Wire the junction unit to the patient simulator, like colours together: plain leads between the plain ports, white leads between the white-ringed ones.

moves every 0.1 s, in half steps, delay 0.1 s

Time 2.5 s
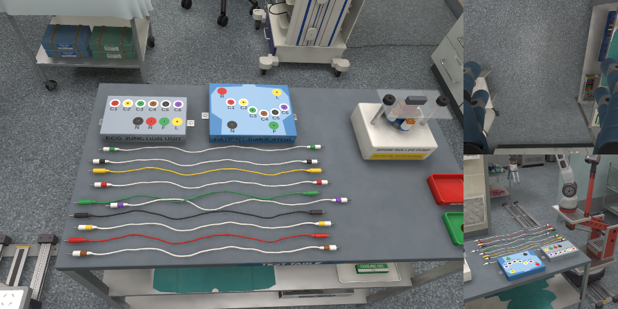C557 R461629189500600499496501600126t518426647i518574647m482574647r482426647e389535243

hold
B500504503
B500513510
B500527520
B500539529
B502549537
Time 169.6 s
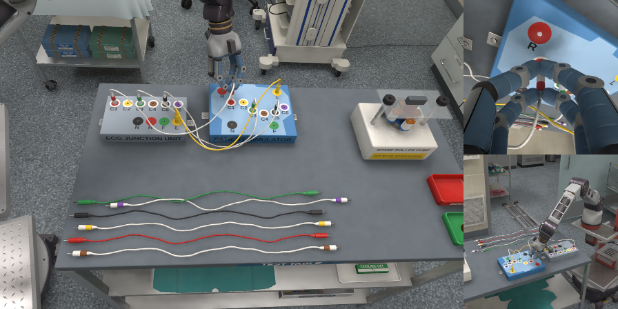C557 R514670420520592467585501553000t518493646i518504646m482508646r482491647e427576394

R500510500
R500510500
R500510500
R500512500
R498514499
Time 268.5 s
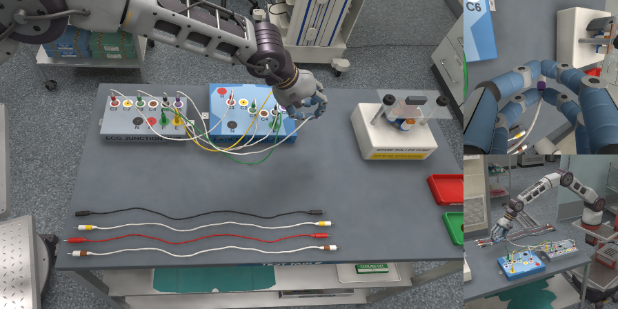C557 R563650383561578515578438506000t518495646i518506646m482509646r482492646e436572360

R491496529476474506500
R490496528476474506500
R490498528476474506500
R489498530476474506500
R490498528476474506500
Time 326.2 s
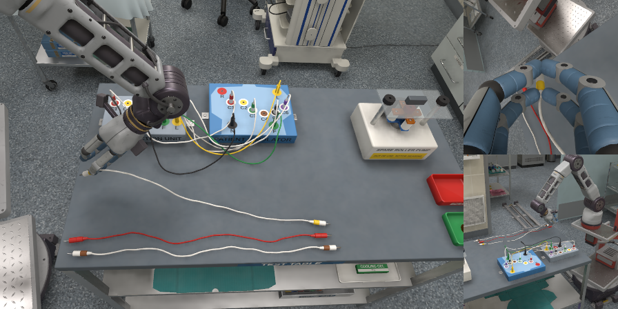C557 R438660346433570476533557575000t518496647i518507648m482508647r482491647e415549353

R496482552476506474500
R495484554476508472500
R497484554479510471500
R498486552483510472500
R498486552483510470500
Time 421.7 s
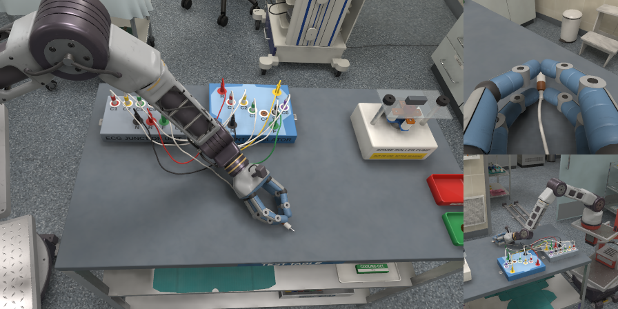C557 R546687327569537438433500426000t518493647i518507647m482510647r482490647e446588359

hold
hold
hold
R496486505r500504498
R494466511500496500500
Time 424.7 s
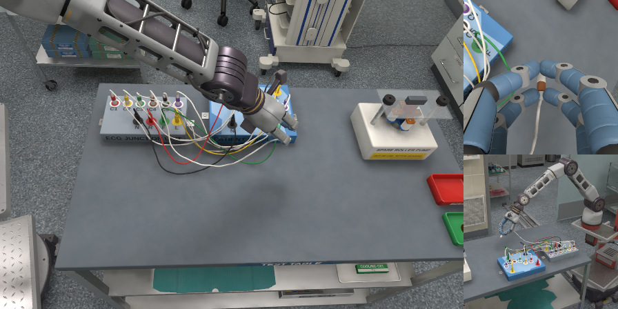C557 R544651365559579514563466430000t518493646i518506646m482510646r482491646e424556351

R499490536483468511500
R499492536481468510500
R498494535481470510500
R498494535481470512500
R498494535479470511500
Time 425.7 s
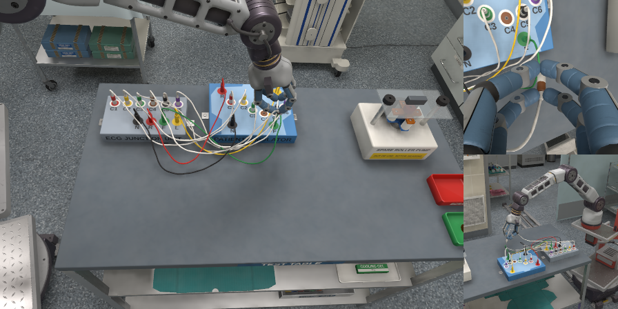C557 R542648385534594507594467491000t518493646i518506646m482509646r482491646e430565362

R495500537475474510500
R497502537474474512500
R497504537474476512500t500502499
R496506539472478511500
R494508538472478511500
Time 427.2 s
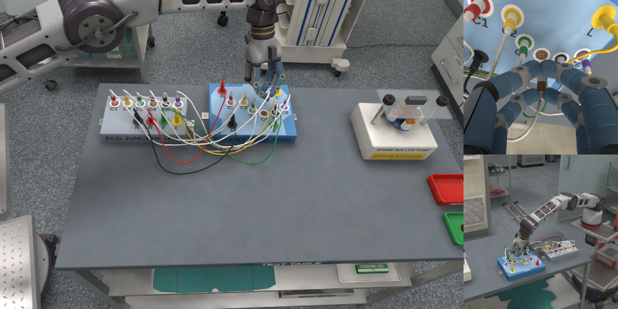C557 R538665409516593466590500544000t518493646i518506646m482509646r482491646e442601390

hold
hold
R500504500497500501500
R500510500496500500500
R501512503494500500500i500496499
R501510503494500500500
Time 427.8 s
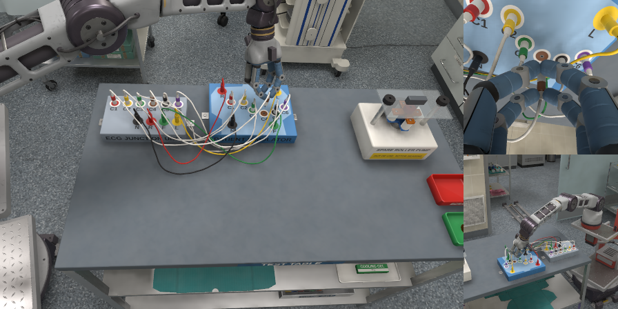C557 R538666409516592465590501544000t518493646i518506646m482509646r482491646e443602391

R501514503494500500500
R500510500494500500500i500496498
R500510500
R500512500
R500512500
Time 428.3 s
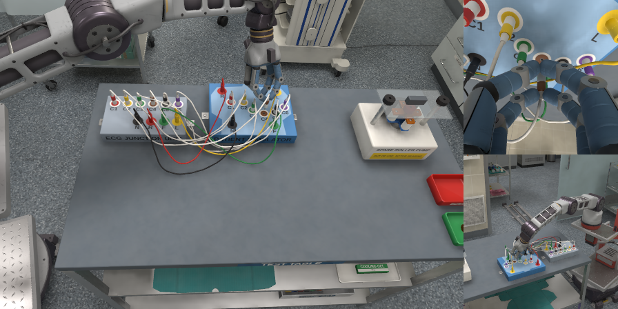C557 R538669410516590460590503544000t518493646i518506646m482509646r482491646e443607393

R500512500
R500512500
R500510500
R500508500
R500504500
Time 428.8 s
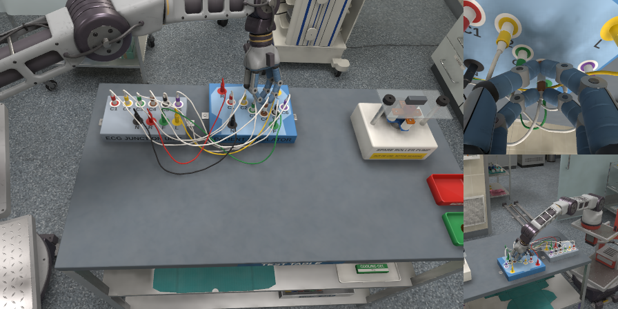C557 R538672410516590460590503544000t518493646i518506646m482509646r482491646e444608393

R500504500t500506497i500492496m500491496r500509496
R500504500t500509496i500487494m500487494r500513494
R500504500
R500504500r500512495
R500506500m500488495
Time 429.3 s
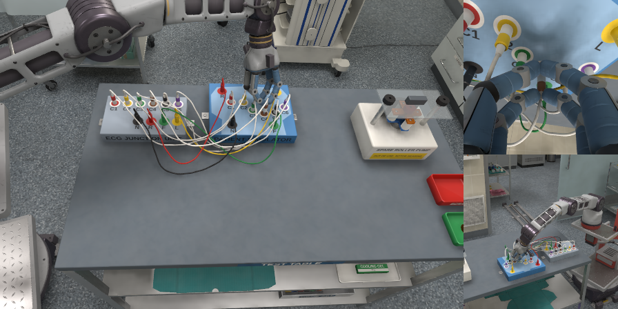C557 R538673410516590460590503544000t518494646i518505646m482509646r482492646e444608393

R500506500
R500508500
R500508500t500504498i500493497m500493497r500507497
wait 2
R500508500t500505498
R500512500
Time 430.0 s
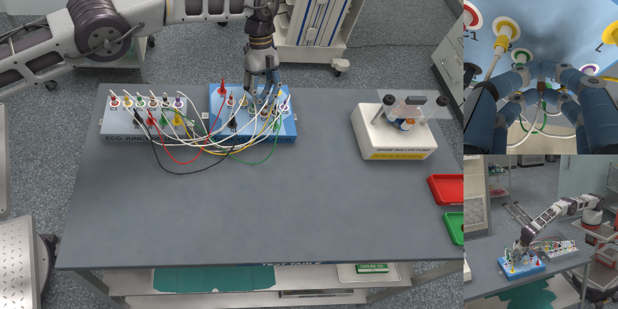C557 R538674410516590460590503544000t518494646i518505646m482509645r482491646e444608393

R500516500m500493498
R500516500
R500516500
R500520500
R500522500
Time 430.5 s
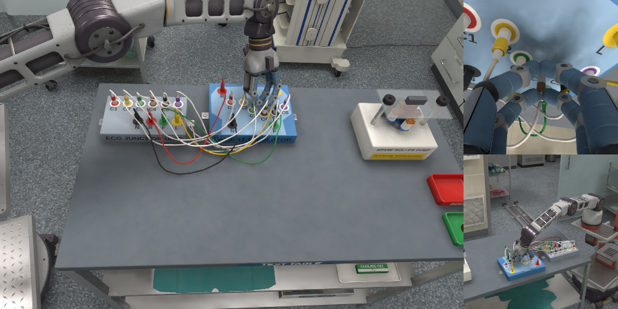C557 R539675410517590460590503544000t518493646i518505646m482509645r482491645e444609393

R500524500
R500526500r500507498
R498530499
R498526499
hold
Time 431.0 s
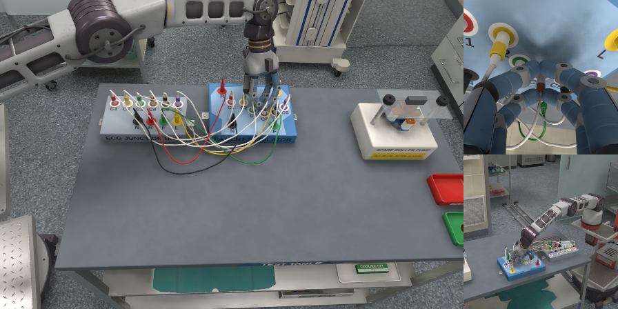C557 R539676410517590460589503545000t518493646i518505646m482508645r482491645e444609393

hold
R502502501500500500500
hold
Rr500508497
Rt500506497i500491496m500492496r500510496
R500500500500500500500t500507497i500490495m500491496r500511495
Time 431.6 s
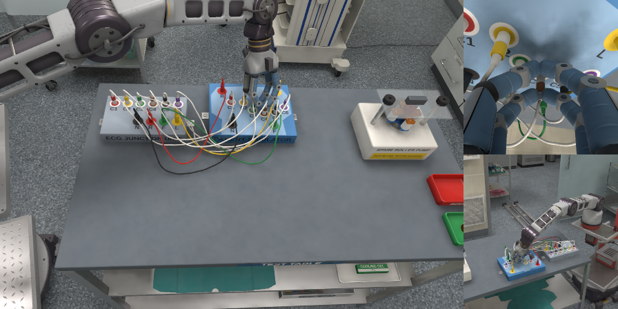C557 R538676410517590460589503545000t518494646i518505646m482508645r482491646e444609393

Rt500508497i500489495m500489496r500512495
Ri500488494m500489495r500513494
Rr500513495
Ri500488495r500512495
Rt500503498i500494497m500494497r500508497
Rt500496499i500503499m500502499r500500499
Rt500492501i500509501m500506501r500495501
Rt500492501m500507501r500495500
Rt500493501r500495500
Rm500502500r500495500
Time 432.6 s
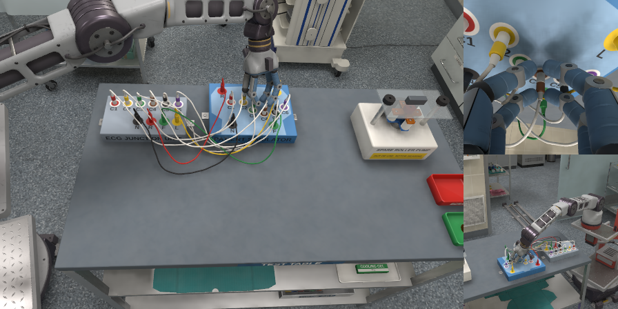C557 R539676410517590460589503545008t518487646i518512646m482512646r482488646e444609393

Rt500497500r500496501
R499498502
R493488508503498499500
R485472518503496499500t500500501
R476438525503490499500
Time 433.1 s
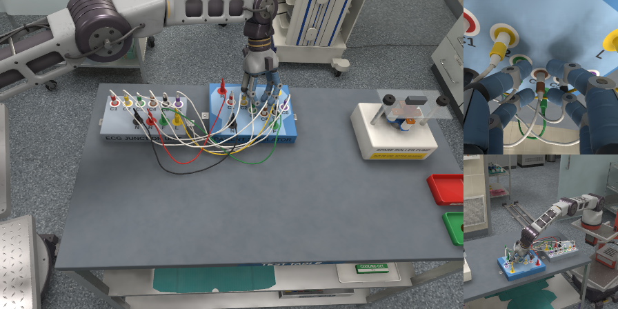C557 R538676410517590460589503545015t518483646i518514647m482514646r482485647e443607393

R471420527504484501500t500497500i500504500m500504501r500495501
R469418520505474504500t500495500i500507500m500507501r500493500
R473436516504468506500t500492500i500510500m500510501r500492500
R472438513504466506500t500491500i500511500m500511500r500491500
R470436512504466506500r500494500
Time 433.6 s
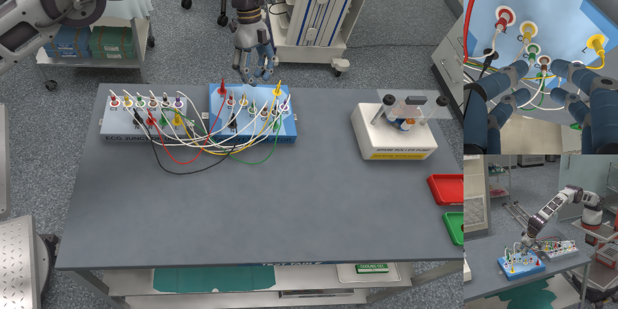C557 R531657417522592467579503561026t518478647i518520647m482520647r482478647e434586393

R463426514506470502500
R460420515505478498500
R465434513503488497500
R478456509503494499500
R490480505
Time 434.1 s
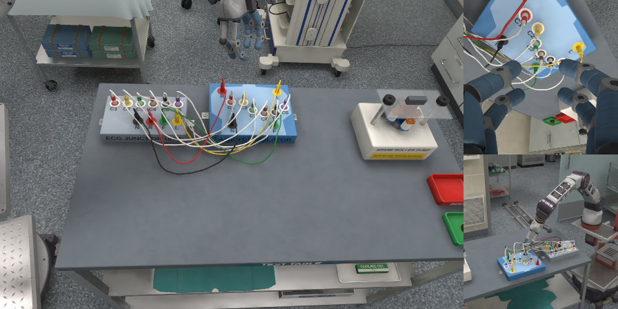C557 R522638421529593477562501578040t518472647i518528647m482528647r482472647e422567388

hold
R500502500
hold
hold
hold
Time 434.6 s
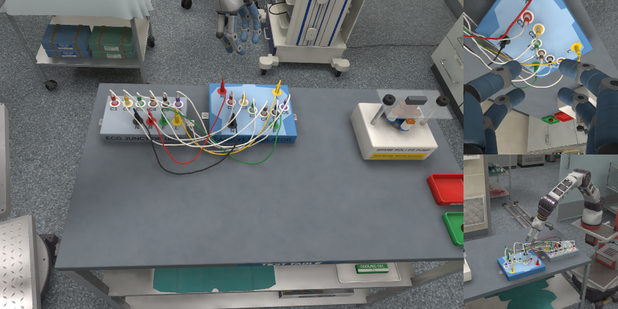C557 R520635421529593478561500579040t518472647i518528647m482528647r482472647e421565388

hold
hold
hold
hold
hold
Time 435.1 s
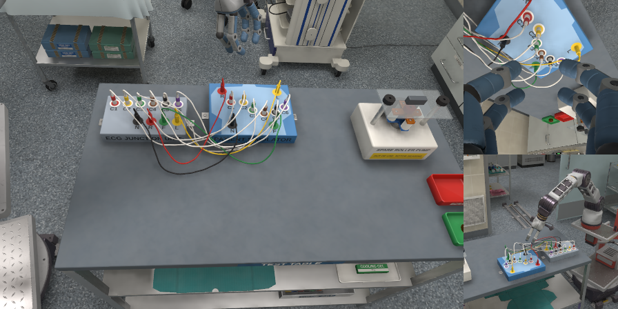C557 R520635421529593477561500579040t518472647i518528647m482528647r482472647e421565388

hold
hold
hold
hold
hold
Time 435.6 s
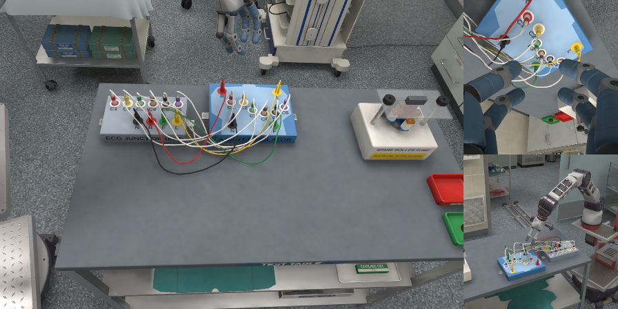C557 R520635421529593477561500579040t518472647i518528647m482528647r482472647e421565388

done
